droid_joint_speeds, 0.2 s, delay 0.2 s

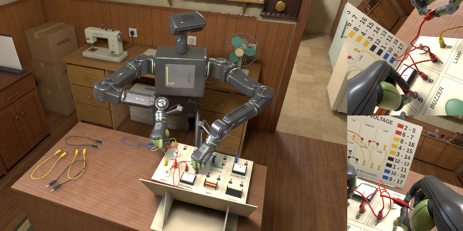R joints 88 31 -101 121 30 -82 125, 491 -35 911, 26 31 -91, 93 -32 16, 1, tips 17 34 106, 19 56 108, 7 45 62, -10 43 56, -22 42 51. L joints 84 43 -98 95 78 -40 11, 538 116 853, 1 -4 -100, -70 71 -3, 0, tips 14 -36 125, 16 -57 126, 7 -45 63, -10 -43 55, -22 -42 51. Torso joints 379. Base. Camera 1494 65 1827, -81 -6 -58, -8 100 1

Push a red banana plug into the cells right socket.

[0.00, 0.00, 0.00, 0.00, 0.00, 0.00, 0.00, 1.00, 0.000, 0.000, 0.000, 0.000, 0.000, 0.000, 0.000, 0.000, 0.000, 0.000, 0.000, 0.000, 0.000, 0.000, 0.000, -0.06, -0.01, -0.01, -0.02, -0.06, 0.05, 0.01, 1.00, 0.000, 0.000, 0.000, 0.000, 0.000, 0.000, 0.000, 0.000, 0.000, 0.000, 0.000, 0.000, 0.000, 0.000, 0.000, 0.000, 0.000, 0.000, 0.00]
